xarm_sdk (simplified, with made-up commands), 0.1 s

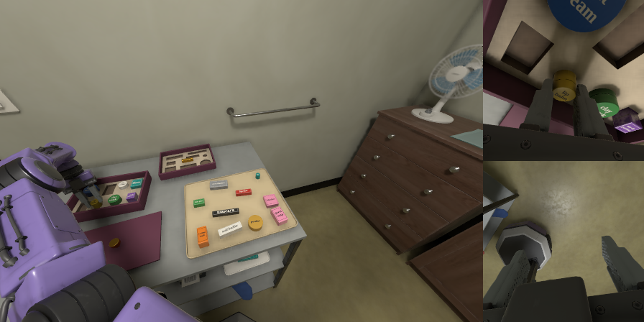R 486 -470 304, 0 0 -100, 0 -100 0, 94. L 249 738 51, -15 -34 -93, 92 -40 0, 28. Base. Camera 128 34 596, 70 31 -65, 40 -92 0
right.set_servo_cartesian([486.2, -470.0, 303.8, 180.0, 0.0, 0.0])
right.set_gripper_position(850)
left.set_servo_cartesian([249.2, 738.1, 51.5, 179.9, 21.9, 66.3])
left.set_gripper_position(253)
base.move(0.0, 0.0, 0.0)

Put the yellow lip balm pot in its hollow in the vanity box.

right.set_servo_cartesian([486.2, -470.1, 303.8, 180.0, 0.0, 0.0])
left.set_servo_cartesian([249.3, 738.3, 46.3, 179.9, 21.9, 66.3])
left.set_gripper_position(206)
